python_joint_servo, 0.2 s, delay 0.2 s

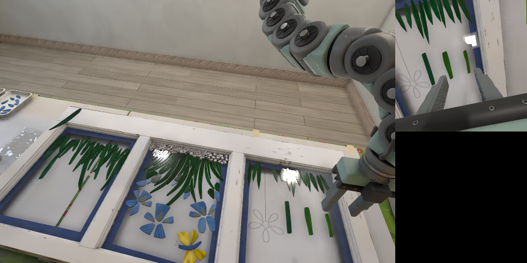R joints -67 14 30 14 44 -36 36, 607 292 119, 1 0 -100, -2 100 0, 50. Torso joints 409. Base. Camera 920 3 598, -70 -12 -70, -20 98 3
arm.servo_j([-1.176, 0.237, 0.520, 0.247, 0.759, -0.634, 0.630])
arm.gripper.move(0.050)
torso.move(0.409)
base.move(0.000, 0.000, 0.000)

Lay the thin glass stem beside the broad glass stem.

arm.servo_j([-1.107, 0.243, 0.530, 0.274, 0.803, -0.670, 0.634])
arm.gripper.move(0.071)
torso.move(0.408)
